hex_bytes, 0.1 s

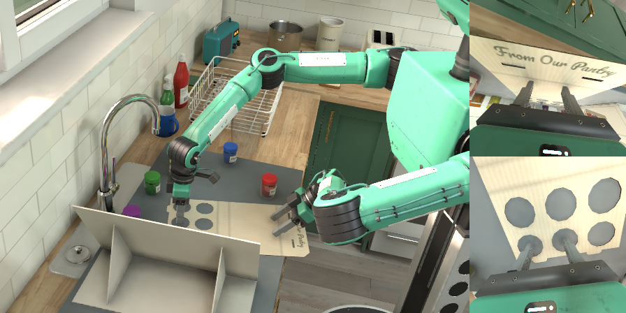R -61 1034 1256, -1 100 -1, 1 -1 -100, 62. L 218 1029 1227, -68 74 -1, 1 0 -100, 59. Base. Camera 1071, 5 55 83, 100 -9 0

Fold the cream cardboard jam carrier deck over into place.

80080080080080080070380080080080080080076F800800800
